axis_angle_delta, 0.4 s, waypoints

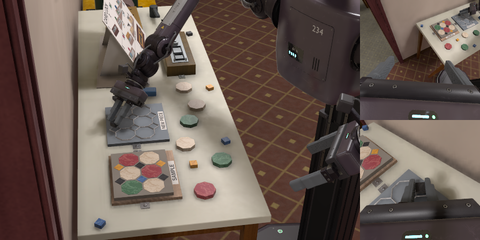R 510 -422 902, 75 28 -60, 34 -94 0, 21. L 496 370 1249, 37 -64 -68, -86 -51 1, 110. Base. Camera 1148 917 1920, -45 -68 -57, -83 55 0

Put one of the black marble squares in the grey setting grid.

right position: 0.0 0.0 -1.3; rotation: -0.28 -0.76 0.58 0.3; gripper: 0.0
left position: 0.0 0.0 0.0; rotation: -0.05 -0.99 0.10 0.1
base: 0.0 0.1 0.0
